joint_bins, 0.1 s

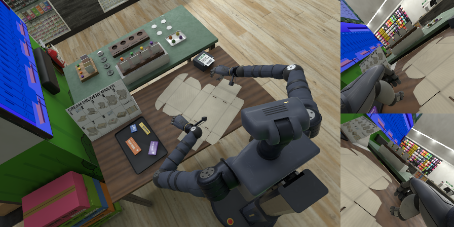R joints 72 43 -104 65 22 5 64, 712 -241 882, 38 21 -90, 78 45 44, 28, tips 15 25 125, 21 68 126, 4 68 126, -12 68 122, -28 70 109. L joints 41 38 -75 112 -13 -83 88, 553 154 893, 42 10 -90, -88 -21 -43, 19, tips 15 -29 125, 21 -62 125, 4 -63 126, -12 -62 122, -28 -66 109. Torso joints 749. Base. Camera -58 300 2111, 50 -9 -86, -49 -85 -19

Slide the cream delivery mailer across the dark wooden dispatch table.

123 125 132 123 127 130 125 54 128 124 127 128 133 127 128 133 127 128 129 128 128 129 128 125 126 127 121 124 133 132 33 128 126 128 128 128 128 128 128 128 128 128 128 128 129 128 128 128 128 128
